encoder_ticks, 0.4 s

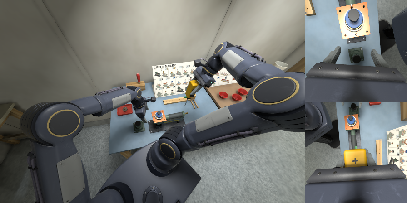R joints -7 -20 -57 96 -7 88 -113, 192 -478 1165, 20 36 -91, 87 -49 -1, 42. L joints -47 60 11 80 -9 54 -73, 313 -237 990, -18 -18 -97, -72 69 0, 88. Torso joints 584. Base. Head -41 53. Camera 28 -51 1589, 46 -39 -80, -65 -76 0
1970,1826,1396,3143,1972,3052,765,42,1514,2732,2173,2962,1950,2660,1220,88,584,0,0,2048,1587,2651

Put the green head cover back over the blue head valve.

1970,1825,1397,3142,1972,3053,766,32,1451,2778,2035,3013,1913,2580,1357,88,584,0,0,2048,1587,2651
